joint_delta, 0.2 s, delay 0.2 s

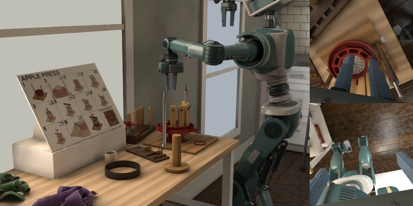R joints 156 38 -110 102 -37 104 -120, 314 -161 523, 0 0 -100, 0 -100 0, 110. L joints 105 84 -100 114 -87 95 -16, 368 407 240, -1 1 -100, -72 -70 0, 24. Torso joints 420. Base. Camera -605 2162 601, 51 -84 -21, -86 -52 0

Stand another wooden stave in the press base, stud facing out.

R500500500499500500500500 L469325414325507379268500 B500500500
